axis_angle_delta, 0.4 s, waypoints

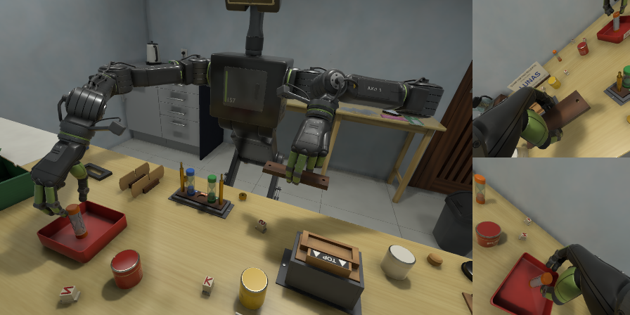R 666 -192 107, -1 0 -100, 100 0 -1, 35, tips 15 21 125, 24 71 126, 6 71 125, -10 41 59, -22 40 52. L 411 258 174, -2 -1 -100, -100 7 2, 38, tips 16 -19 124, 24 -72 125, 6 -72 125, -10 -43 56, -22 -42 51. Base. Camera 913 278 466, -83 -29 -48, -37 93 7

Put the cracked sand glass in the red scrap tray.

right position: -0.4 0.2 6.1; rotation: 0.83 -0.55 0.11 0.1; gripper: 3.6; thumb: 0.0 0.1 0.0; index: -0.1 0.1 0.0; middle: 0.0 0.1 0.0; ring: 0.0 -0.1 0.6; little: 0.1 -0.1 0.5
left position: 0.0 0.0 0.0; gripper: 2.3; thumb: 0.2 -3.2 -0.9; index: -0.2 1.7 -0.4; middle: -0.1 1.4 -0.5; ring: 0.0 0.0 0.0; little: 0.0 0.0 0.0
base: 0.0 0.0 0.0
